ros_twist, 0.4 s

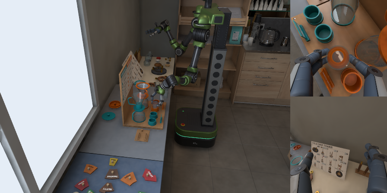R 597 -218 397, 85 40 -34, 42 -91 0, 126, tips 0 -75 146, 12 74 147, -12 74 147. L 418 658 80, 28 40 -87, 82 -58 0, 42, tips 0 30 145, 12 -30 146, -12 -29 147. Base. Camera 258 2173 1075, 13 -84 -52, -99 -15 -1

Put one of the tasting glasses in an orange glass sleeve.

right_twist: {linear: {x: 0.000, y: 0.000, z: 0.000}, angular: {x: 0.00, y: 0.00, z: 0.00}}
right_gripper: {position: 0.126}
right_thumb: {thumb_x: 0.000, thumb_y: 0.000, thumb_z: 0.000}
right_index: {index_x: 0.000, index_y: 0.000, index_z: 0.000}
right_middle: {middle_x: 0.000, middle_y: 0.000, middle_z: 0.000}
left_twist: {linear: {x: 0.000, y: 0.001, z: -0.002}, angular: {x: 0.00, y: 0.00, z: 0.00}}
left_gripper: {position: 0.037}
left_thumb: {thumb_x: 0.000, thumb_y: 0.027, thumb_z: 0.007}
left_index: {index_x: 0.000, index_y: -0.024, index_z: 0.005}
left_middle: {middle_x: 0.000, middle_y: -0.024, middle_z: 0.007}
cmd_vel: {linear: {x: 0.000, y: 0.000}, angular: {z: 0.000}}
